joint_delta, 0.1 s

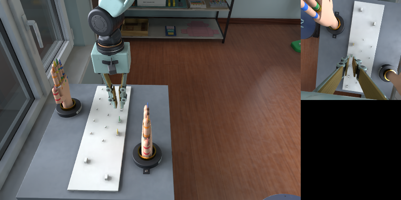R joints 19 63 82 1 35 -109, 878 -284 904, -2 1 -100, 100 1 -2, 14. Torso joints 329. Base. Camera 741 404 1544, 1 -74 -67, -100 -2 1

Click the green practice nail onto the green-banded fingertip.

R500517502494467505500
